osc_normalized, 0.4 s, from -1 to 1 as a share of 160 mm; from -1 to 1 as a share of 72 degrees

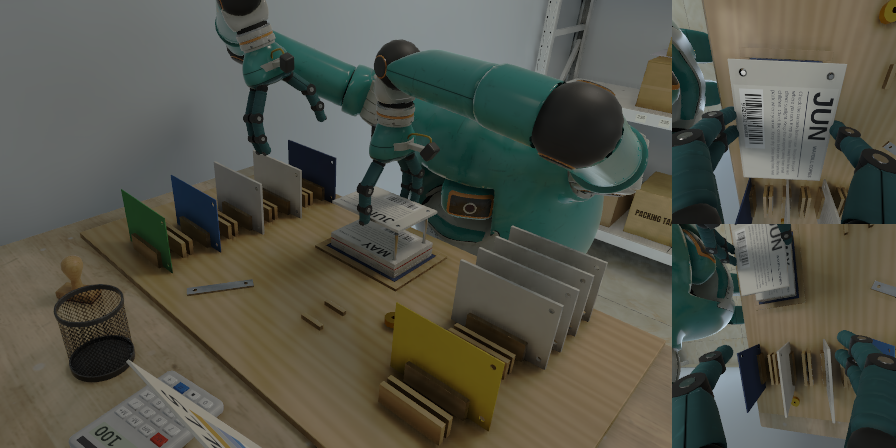R 388 -198 214, -22 26 -94, 97 -6 -24, 116, tips 0 -67 146, 12 66 147, -12 66 147. L 327 -19 112, 0 0 -100, 100 0 0, 99, tips 0 59 146, 12 -58 147, -12 -58 147. Base. Camera 962 488 512, -62 -62 -48, -71 70 2

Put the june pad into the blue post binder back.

[0.000, 0.000, 0.000, 0.000, 0.000, 0.000, -0.84, 0.000, 0.000, 0.000, 0.000, 0.000, 0.000, 0.000, 0.000, 0.000, 0.006, -0.004, -0.064, 0.000, 0.000, 0.000, -0.34, 0.000, 0.000, 0.000, 0.000, 0.000, 0.000, 0.000, 0.000, 0.000, 0.000, 0.000, 0.000]
